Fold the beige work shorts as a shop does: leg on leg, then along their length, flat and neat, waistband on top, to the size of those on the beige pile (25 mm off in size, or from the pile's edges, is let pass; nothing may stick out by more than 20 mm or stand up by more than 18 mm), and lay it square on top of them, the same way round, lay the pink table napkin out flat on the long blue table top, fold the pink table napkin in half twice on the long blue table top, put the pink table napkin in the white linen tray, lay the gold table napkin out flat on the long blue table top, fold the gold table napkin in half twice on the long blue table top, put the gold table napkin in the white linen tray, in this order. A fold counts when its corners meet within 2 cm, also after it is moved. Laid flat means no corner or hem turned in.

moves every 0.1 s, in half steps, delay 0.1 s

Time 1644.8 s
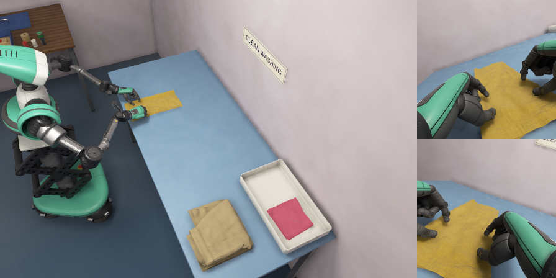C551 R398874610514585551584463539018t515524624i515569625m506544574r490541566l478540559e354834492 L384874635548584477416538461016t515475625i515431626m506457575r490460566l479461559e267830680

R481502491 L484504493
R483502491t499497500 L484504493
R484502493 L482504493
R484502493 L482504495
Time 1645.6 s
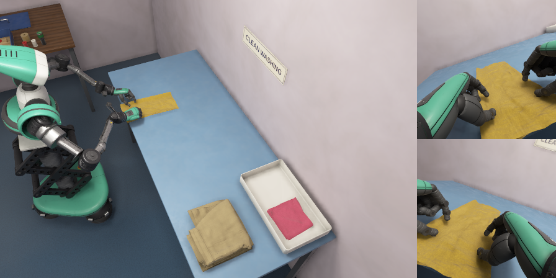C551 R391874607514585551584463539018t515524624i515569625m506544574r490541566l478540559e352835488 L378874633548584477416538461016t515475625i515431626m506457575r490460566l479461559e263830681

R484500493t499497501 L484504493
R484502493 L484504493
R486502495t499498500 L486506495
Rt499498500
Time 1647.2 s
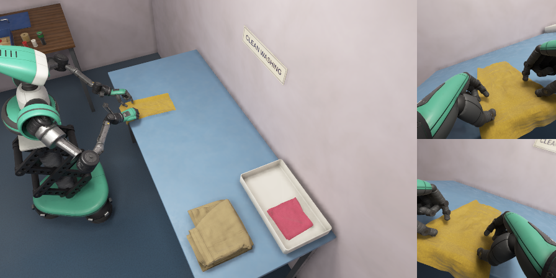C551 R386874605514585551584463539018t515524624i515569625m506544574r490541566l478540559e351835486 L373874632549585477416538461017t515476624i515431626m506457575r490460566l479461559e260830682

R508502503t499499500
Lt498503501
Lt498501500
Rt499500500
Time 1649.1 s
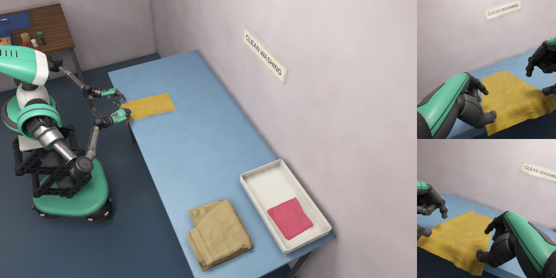C551 R375867598529576558575444535025t515519624i516574626m506544574r490541566l478540559e344836477 L361868628563576485425555465024t515480624i515426626m506457574r490460566l479461559e249832682

R455512479511500477500t500497500i500503500 L455512481511502477500t500503500i500497500
R459522481512500475500 L459522481512502475500
R463530482512500473500t500497500i499503500 L463530480512500473500t500503500i500497499
R471536486512500471500 L469536484512500473500i500498500
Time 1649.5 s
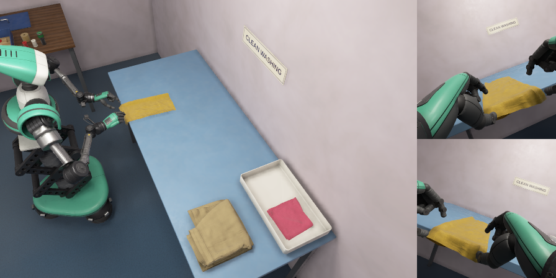C551 R368869594539567563567432531029t515517624i515577626m506544574r490541566l478540559e338840473 L354870625573568489433568469028t515483624i515423626m506457574r490460566l479461559e243834681

R479540491514500471500 L477540489514500471500
R490542497514500471500 L490542495514500471500
R496542500514498471500 L498542496514502471500
R502536502512500475500 L502538500512502475500
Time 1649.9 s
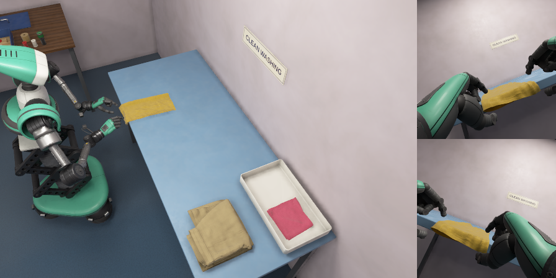C551 R363877592553549569549416523032t515515624i515579626m506544574r490541566l478540559e332846473 L349878623587550496451584477031t515485624i515421626m506457574r490460566l479461559e241841676

R504532504511500479500 L506532502511500479500
R506522504507500484500 L506522504507500484500
R506514504503500488500 L506516502505500490500
R504506502502500494500
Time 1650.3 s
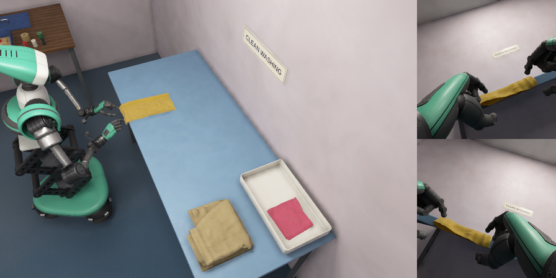C551 R365883593559536572536408517032t515515624i515579626m506544574r490541566l478540559e330851478 L351884624593537499463592483031t515485624i515421626m506457574r490460566l479461559e244847672

R502502500
hold
hold
R502498502500500502500t500499500i500501500 L502498502t500501500i500499500
R504494504498500504500t500498500i500502500 L504494502498500502500t500503500i500498500
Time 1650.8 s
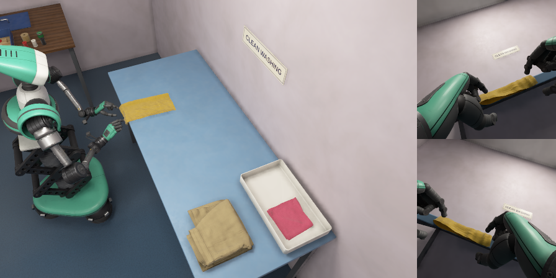C551 R365884593559535572535408516032t515515624i515579626m506544574r490541566l478540559e330852479 L351884623593536499464592484031t515485624i515421626m506457574r490460566l479461559e245848671

R506492506498500504500t500497500 L508490503496500504500
R508490507498500506500 L512488503496500504500i500498500
R515490509496500506500t500497500i500503500e512492501 L516488505498500504500t501503500i500497500
R519490509496500506500 L518488507496500506500
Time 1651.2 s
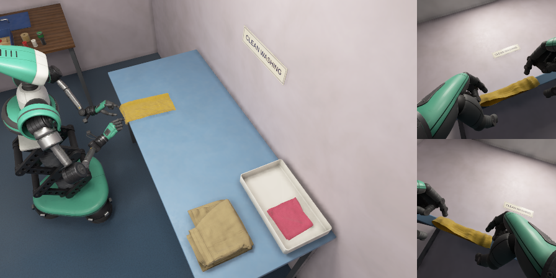C551 R366882594558538572538409517035t515512624i515581626m506544574r490541566l478540559e331851479 L353883624592538498462591482035t515488624i515419626m506457574r490460566l479461559e245847672

R521494511497500508500t500497500 L521492509496500506500t500503500
R519496511497500508500 L521494511496500506500
R521496511 L521496511498500506500i500499500e512492507
R521496509498500504500 L521496511498500504500
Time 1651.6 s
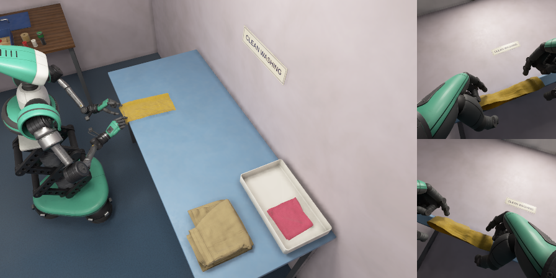C551 R370881596556542571542411519039t515510624i514583626m506544574r490541566l478540559e333850480 L356881625591541497459589480039t515490624i515416626m506457574r490460566l479461559e246846673

R521498509498500504500 L521498511498500504500
R521498509498500504500 L521498509498500504500
R516502507496500506500 L516502507496500506500
R510504505496500506500 L510504505496500506500
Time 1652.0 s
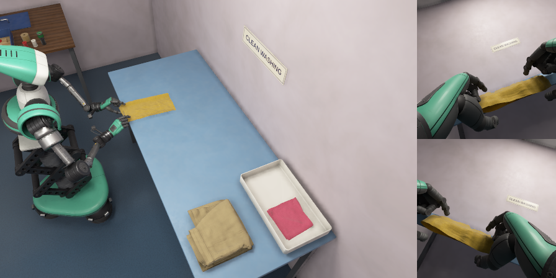C551 R374881598555545571545413520040t515509624i514583626m506544574r490541566l478540559e335850481 L361881628589545497456587479040t515491624i515416626m506457574r490460566l479461559e248845674

R504506504498500504500 L504506502498500506500
R502506500498500502500 L500506500
L500504500
hold
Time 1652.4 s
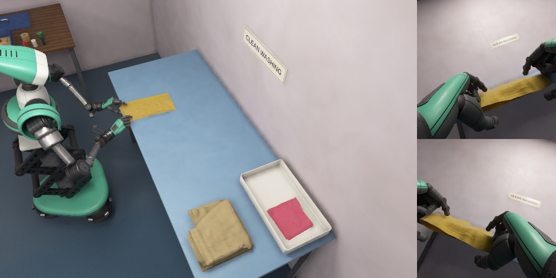C551 R376882599553548570548415522040t515509624i514583626m506544574r490541566l478540559e335850482 L363882628587548496452585478040t515491624i515416626m506457574r490460566l479461559e249845674

R498500500
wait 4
L500502500
L500504500
L498504500
